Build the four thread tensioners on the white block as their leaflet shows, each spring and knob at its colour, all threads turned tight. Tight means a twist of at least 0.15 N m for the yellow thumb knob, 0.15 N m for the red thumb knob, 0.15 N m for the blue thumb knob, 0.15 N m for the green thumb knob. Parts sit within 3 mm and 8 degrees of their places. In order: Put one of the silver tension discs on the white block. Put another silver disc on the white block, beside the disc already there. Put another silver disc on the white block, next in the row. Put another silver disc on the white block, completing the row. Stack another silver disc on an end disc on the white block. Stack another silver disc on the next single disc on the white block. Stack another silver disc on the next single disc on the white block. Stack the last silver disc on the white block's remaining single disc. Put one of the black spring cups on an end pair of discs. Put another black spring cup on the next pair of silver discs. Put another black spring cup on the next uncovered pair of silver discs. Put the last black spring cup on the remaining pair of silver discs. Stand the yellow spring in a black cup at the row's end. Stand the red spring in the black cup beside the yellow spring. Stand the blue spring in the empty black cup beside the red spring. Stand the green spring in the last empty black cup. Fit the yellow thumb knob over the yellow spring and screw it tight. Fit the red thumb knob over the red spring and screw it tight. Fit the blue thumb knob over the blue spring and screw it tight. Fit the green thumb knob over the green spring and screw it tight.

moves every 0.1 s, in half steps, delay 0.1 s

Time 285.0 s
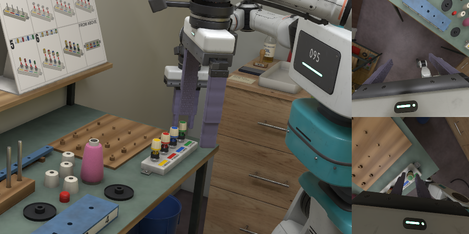C521 R521659642500600500597500524035e564585703 L519593476500600500476500597128e591539459

hold
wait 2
R500500500
hold
R500500500500526500500
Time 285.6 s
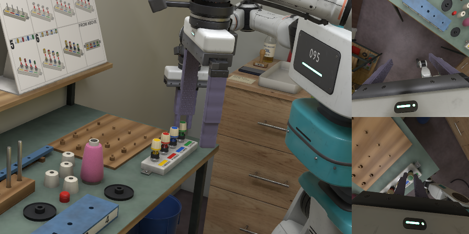C521 R521659642500600500597500524024e564585703 L519593476500600500476500597128e591539459

R500500500500568500500
R500500500500598500500
R500500500500606500500
R500500500500608500500
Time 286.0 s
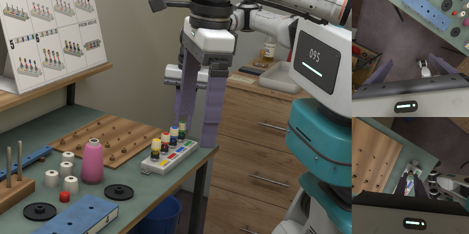C521 R521659642500600500596500471024e564585703 L519593476500600500476500597128e591539459

R500500500500608500500
R500500500500608500500
R500500500500608500500e497494500
R500500500500608500500
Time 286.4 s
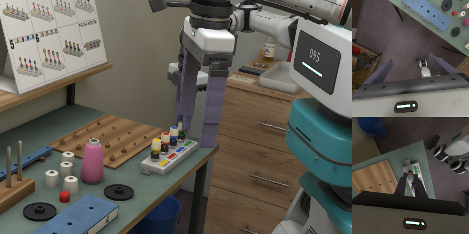C521 R521659642500600500554500416024e564586703 L519593476500600500476500597128e591539459

R500500500500610500500
R500500500500610500500
R500500500500608500500
R500500500500608500500
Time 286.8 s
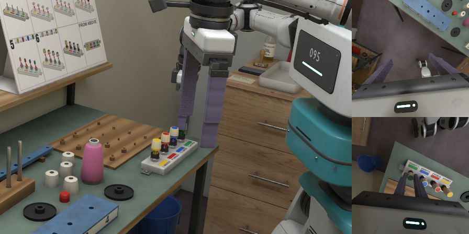C521 R521659642500600500475500403024e564585703 L519593476500600500476500597128e591538459

R500500500500608500500
R500500500500610500500
R500500500500610500500
R500502500500610500500
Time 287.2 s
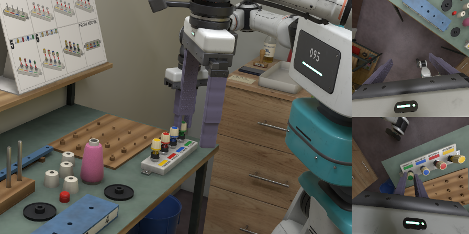C521 R521659642500600500413500451025e564585703 L519593476500600500476500597128e591538459

R500502500500610500500
R500502500500586500500
R500502500500542500500
R500502500500512500500
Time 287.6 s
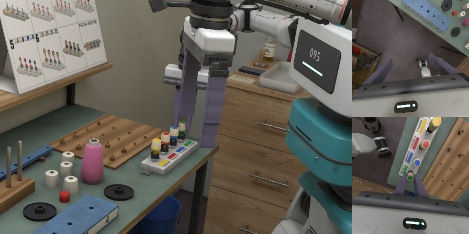C521 R521659641500600500403500524024e565586703 L519593476500600500476500597128e591538459

hold
hold
R500502500500500500511
hold
hold
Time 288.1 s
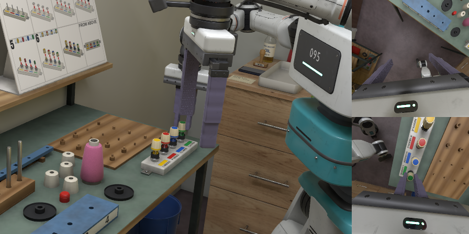C521 R521659641500600500404500529024e565586703 L519593476500600500476500597128e591538459

hold
R500500500
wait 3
R500478500e502510501 Le499510504
R503454500500500500511
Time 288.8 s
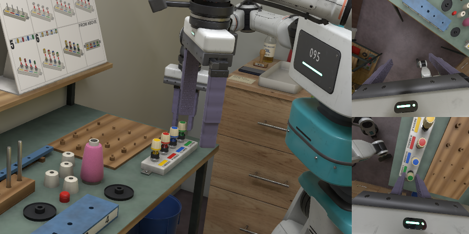C521 R521659642500600500404500529035e565586703 L519593476500600500476500597128e591538459

R511432495
R520420490501500498528
R532420486
R536428484500500500507
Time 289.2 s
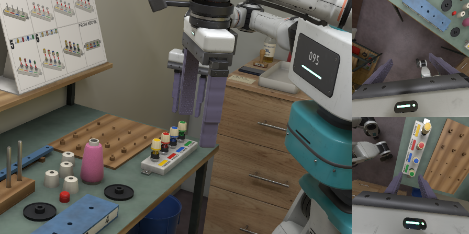C521 R523646640499600500404499529063e565585703 L519593476500600500476500597128e591540460

R525452489
R512478494
R505492496500500497500
R504492498
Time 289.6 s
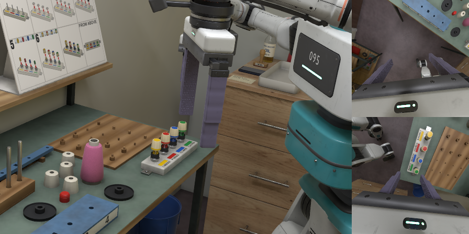C521 R529635638499600500404499529070e564584703 L519593476500600500476500597128e591540460

R502492497e498482499 Le500500500
R504492495e502472501 Le500500500
R504490498e506470502 Le500500500
R504492501e509480501
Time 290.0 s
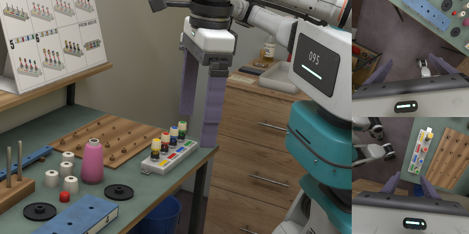C521 R529633637500600500404500529070e564581702 L519593476500600500476500597128e591540460

Re506486499
hold
hold
hold
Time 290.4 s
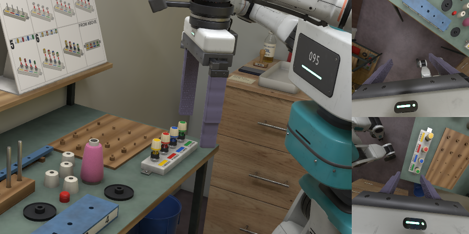C521 R530632637500600500404500529070e565578703 L519593476500600500476500597128e591540460

hold
hold
hold
hold
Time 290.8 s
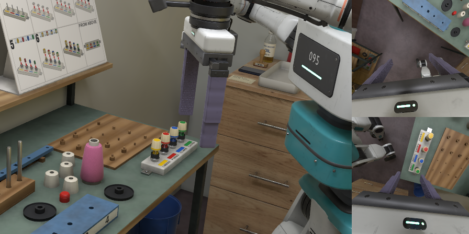C521 R530632637500600500404500529070e565578703 L519593476500600500476500597128e591540460

hold
hold
hold
hold
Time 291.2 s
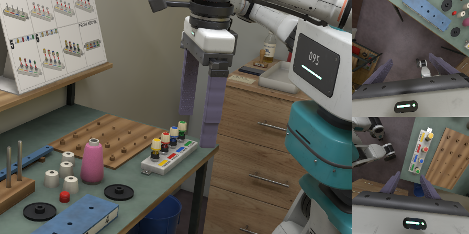C521 R530632637500600500404500529070e565578703 L519593476500600500476500597128e591540460

done
